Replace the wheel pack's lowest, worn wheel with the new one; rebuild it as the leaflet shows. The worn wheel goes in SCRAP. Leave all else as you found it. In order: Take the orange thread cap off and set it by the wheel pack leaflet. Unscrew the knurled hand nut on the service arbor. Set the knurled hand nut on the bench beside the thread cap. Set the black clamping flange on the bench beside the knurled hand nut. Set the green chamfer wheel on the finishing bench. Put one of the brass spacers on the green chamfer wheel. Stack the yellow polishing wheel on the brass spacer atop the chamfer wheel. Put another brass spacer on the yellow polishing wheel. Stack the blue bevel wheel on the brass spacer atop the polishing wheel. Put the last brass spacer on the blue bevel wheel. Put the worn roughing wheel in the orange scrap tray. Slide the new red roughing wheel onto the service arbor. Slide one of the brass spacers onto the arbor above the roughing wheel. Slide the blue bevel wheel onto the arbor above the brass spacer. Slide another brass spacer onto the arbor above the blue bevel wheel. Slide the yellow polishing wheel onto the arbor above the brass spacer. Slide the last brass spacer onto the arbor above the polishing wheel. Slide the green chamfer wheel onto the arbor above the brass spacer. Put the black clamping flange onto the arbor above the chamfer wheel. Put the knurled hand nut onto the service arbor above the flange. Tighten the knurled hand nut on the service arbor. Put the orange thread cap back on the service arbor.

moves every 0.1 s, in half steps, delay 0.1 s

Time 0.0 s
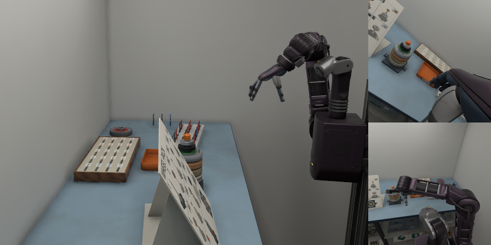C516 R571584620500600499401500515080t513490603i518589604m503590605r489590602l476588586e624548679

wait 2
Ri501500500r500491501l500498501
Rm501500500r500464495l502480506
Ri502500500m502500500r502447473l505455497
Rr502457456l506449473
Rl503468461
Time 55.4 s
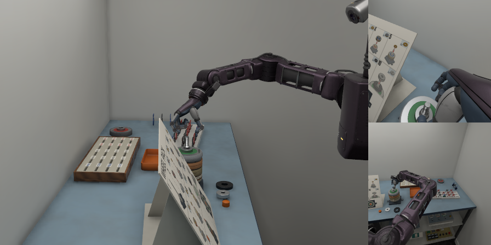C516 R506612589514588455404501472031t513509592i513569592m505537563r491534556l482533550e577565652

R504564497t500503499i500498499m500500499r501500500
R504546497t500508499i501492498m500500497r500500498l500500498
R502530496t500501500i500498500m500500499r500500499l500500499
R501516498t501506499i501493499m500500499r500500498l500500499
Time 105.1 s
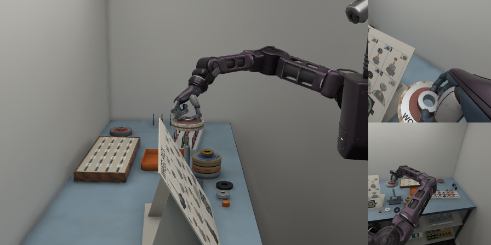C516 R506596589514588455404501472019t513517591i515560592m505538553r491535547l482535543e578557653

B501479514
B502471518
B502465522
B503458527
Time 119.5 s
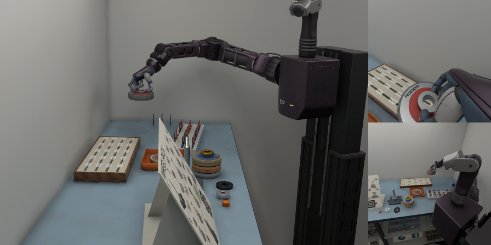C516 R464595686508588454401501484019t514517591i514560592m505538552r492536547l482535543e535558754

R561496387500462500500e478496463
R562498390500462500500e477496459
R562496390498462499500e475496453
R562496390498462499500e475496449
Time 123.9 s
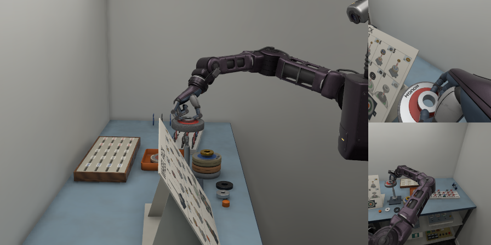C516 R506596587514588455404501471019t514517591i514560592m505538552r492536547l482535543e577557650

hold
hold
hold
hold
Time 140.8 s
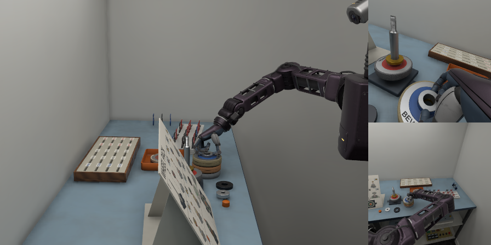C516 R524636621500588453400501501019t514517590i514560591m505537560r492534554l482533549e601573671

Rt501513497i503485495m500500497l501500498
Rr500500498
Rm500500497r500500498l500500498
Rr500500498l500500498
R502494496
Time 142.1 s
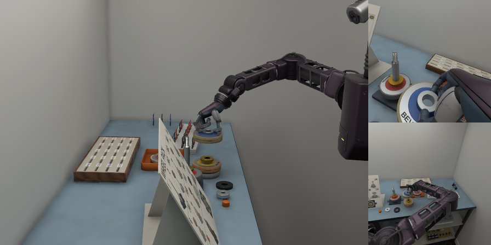C516 R523610619501588453400501499019t514517591i514560592m505538553r492535547l482534543e604563672

R462430429500482500500
R452458414500478500500
R448478403500476500500
R450492404500478500500e421496441
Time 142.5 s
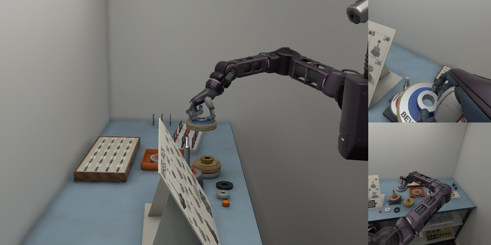C516 R514601604508588454401501486019t514517591i514560592m505538553r491535547l482535543e591559664

R454496410500480500500e427502439
R461496427499482502500e441502446
R474498448499488502500
R486498469499494502500
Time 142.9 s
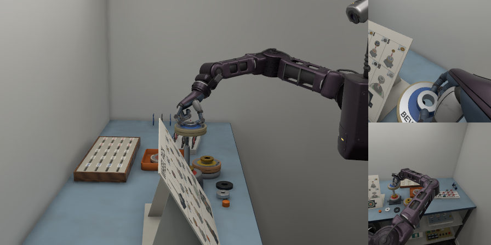C516 R507601590514588455404501474019t514517591i514560592m505538553r491535547l482535543e579559653

hold
hold
R503496499502500501500
R501496498
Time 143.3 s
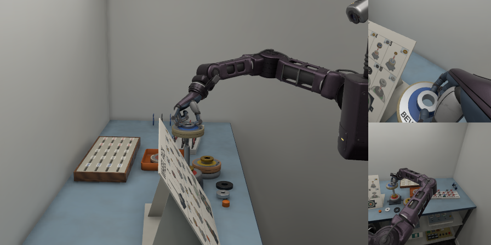C516 R506601589514588455404501473019t514517591i514560592m505538553r491535547l482535543e578559652

hold
hold
R501506498
R500518500
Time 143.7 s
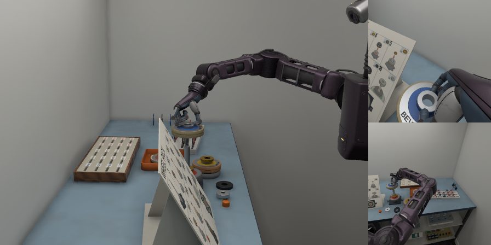C516 R506601589514588455404501473019t514517591i514560592m505538553r491535547l482535543e578560652

R500532500
R500538500
R503544499
R503542499
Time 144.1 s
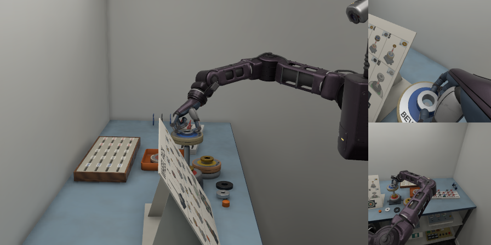C516 R505609589514588455404501473019t514517591i514560592m505538553r491535547l482535543e577563652

R504544497
R504546497
R504554497e495526497
R503564499e496530498
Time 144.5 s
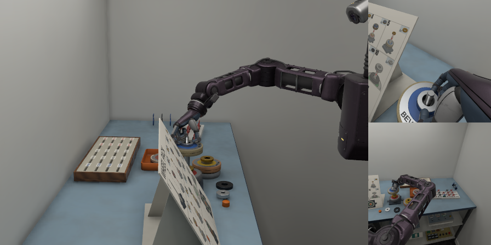C516 R505618589514588455404501473019t514517591i514560592m505538553r491535547l482535543e577568652

R501564498e494532495
R504560497e494532495
R504544497e497524496
R503528499t500510497i501489496r500501500e495514496
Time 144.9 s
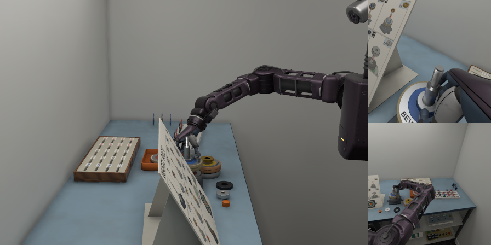C516 R505630589514588455404501473019t514517591i514560592m505538553r491535547l482535543e576574651

R501512498t500504499i500496499e497506496
Rt500499500i500501500r500499500
Rt500496500i500503500r500499500
R504496497t499495500i500505500
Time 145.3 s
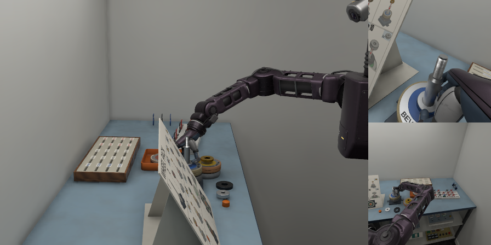C516 R505632589513588455404501473022t514515591i514562593m505538553r491535547l482535543e575575651

R504496497t498492500i499509499m500499504r500500503l500500502
Rt498496500i499507499m500499506r500499503l500499502
R501498498t499499499i499503499m500499506r500499506l500498505
Rt501501499m500500505l500499503
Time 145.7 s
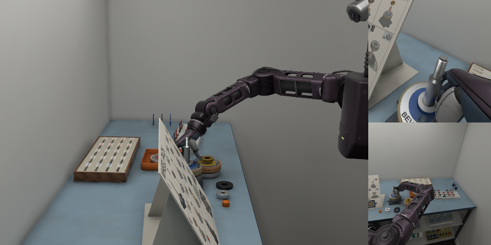C516 R505631589513588455404501473030t512510591i513569592m505536559r492534552l482533546e575575651

hold
R504492497m500500502r500500502l501500501
R504476497r500500502l501500501
R501452498m500500501
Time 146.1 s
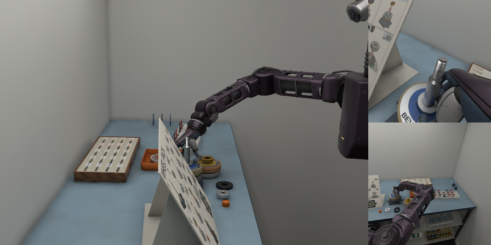C516 R506630589514588455404501473030t513510591i513569592m505536562r492534554l482533548e576574651

R501428498l500500501
R501410498l500500502
R504402497
R504404500e513454506
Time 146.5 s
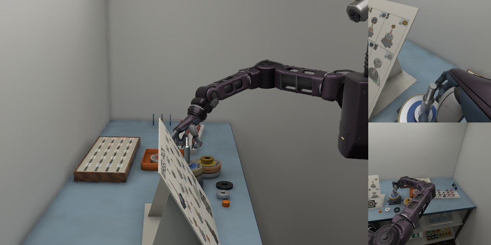C516 R505615589513589455404501473030t513510591i513569592m505536562r492534555l482533550e577567652

R507412508500502500500e516454508
R518432528500506500500t499499500i500501500e529464522
R535458554500514500500e549472543
R550482581500520500500t501497502i500502502e571484562
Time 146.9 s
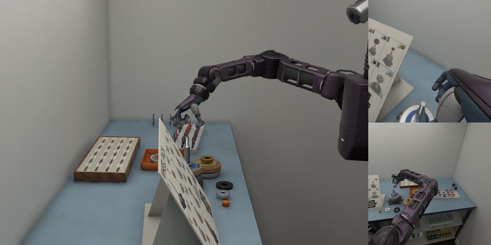C516 R509601596510589455402501479031t513509591i513570592m505536562r492534555l482533550e582559656

R560496599500524500500e587494569
R561510601500526500500t500498502i500502502e592508567
R557530595500524500500t499499501e587520558
R548560577501520498500t499499501i500501501e570528544
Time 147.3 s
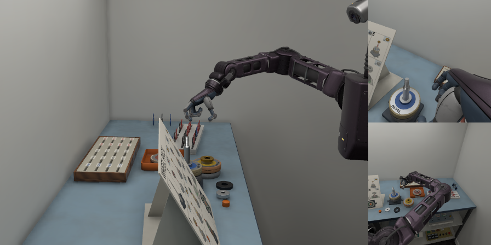C516 R519603613503588453400500494034t513507593i513572594m505536562r492534555l482533550e599560669

R535590554501514498500e543534527
R520608529
R508612511
R502596501
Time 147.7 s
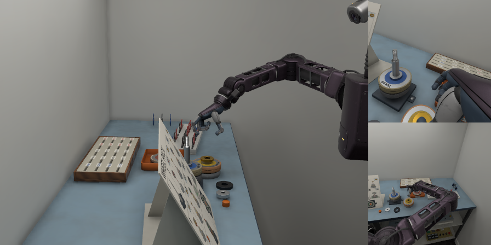C516 R524622621501588453400501500035t513506594i513572594m505536562r492534555l482533550e604567672

R501570498
R502540496
R503516499500502500500
hold
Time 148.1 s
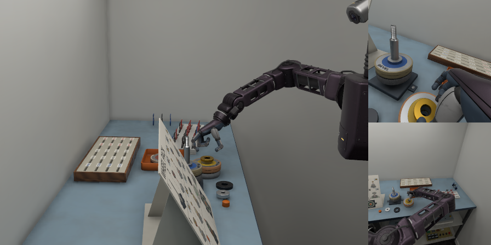C516 R524632621501588453400501500035t513506594i513572594m505536562r492534555l482533550e602571672

R501498498
hold
R502500496
R502508496
R503518499
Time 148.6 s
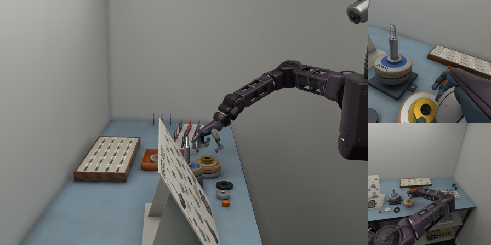C516 R524632621501588453400501500035t513506594i513572594m505536562r492534555l482533550e602571672

R503528499
R503532499e495510497
R502530496e493508497
R502522496t500503498i500495497e495504497
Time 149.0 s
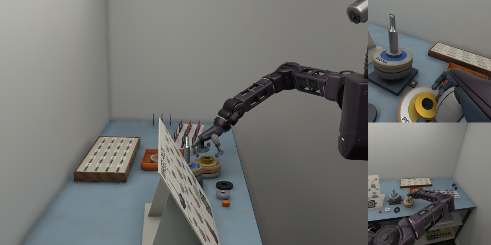C516 R524638621501588453400501501035t513506594i513572594m505536562r492534555l482533550e601573671

R502512496t500505497
hold
Rt500504498i500497499
R501500498t501506500i501495500
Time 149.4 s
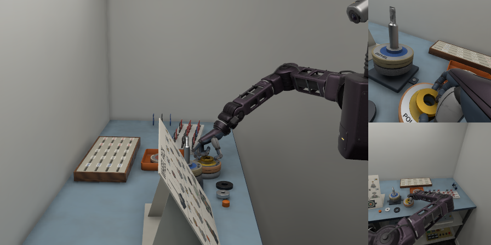C516 R524640621501588453400501500027t513512590i513567591m505536562r492534555l482533550e601574671

Rt501505500i501495500
Rt500501500i500499500
Rt500502499i500497499m500500499l500500499
Rt500506499i501493498m500500497r500500498l500500498
Rt500508498i501491497l501500498
Rm500500497r500500497l501500498
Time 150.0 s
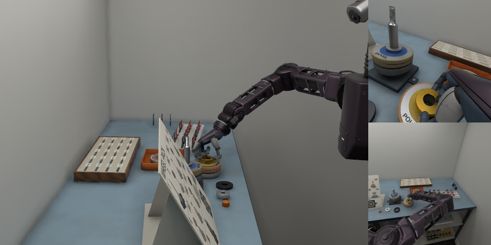C516 R524640621501588453400501501024t513514590i513564591m505537560r492534554l482533548e600574671

Rt501509499i501491498m500500497l501501498
R501492498r500500498
R501480498m500500497r500500498l500500498
R501458498r500500498l500500498
R502432496
